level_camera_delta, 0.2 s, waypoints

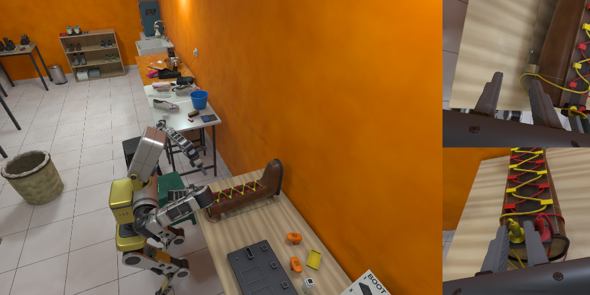R -116 1116 970, 76 49 42, 49 0 -87, 21. L -125 1093 1148, 45 88 -17, 34 -34 -88, 36. Base. Camera 1286, -1 61 79, 100 1 0

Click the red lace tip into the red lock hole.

R501499499500500500505 L500500500 B500500500
